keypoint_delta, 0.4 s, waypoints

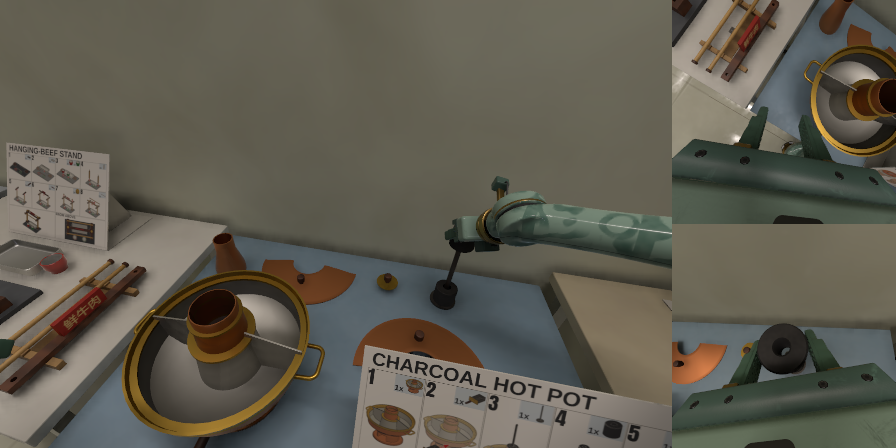R 298 411 521, -1 71 70, 100 -1 3, 57. L -429 319 182, -5 88 47, 99 0 10, 44. Base. Head -16 36. Camera 642, 0 59 81, 100 0 0

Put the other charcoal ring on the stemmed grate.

R499580501510502499490502499 E500501
